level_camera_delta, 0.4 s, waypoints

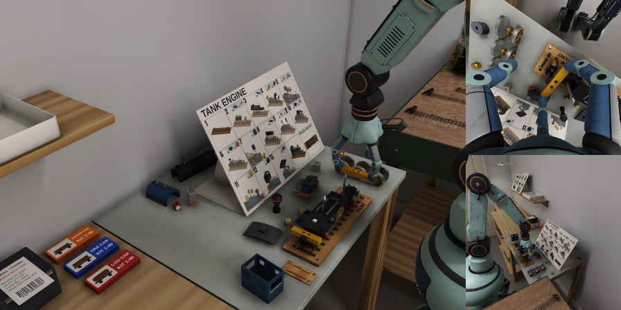R 304 631 968, 7 99 8, -61 11 -78, 84, tips 0 -55 147, 42 22 147, -42 22 146. Base. Camera 744, -2 52 85, 100 3 0

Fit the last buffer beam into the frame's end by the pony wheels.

R499501501500500499486t500500500i494498500m507498500 B502499500
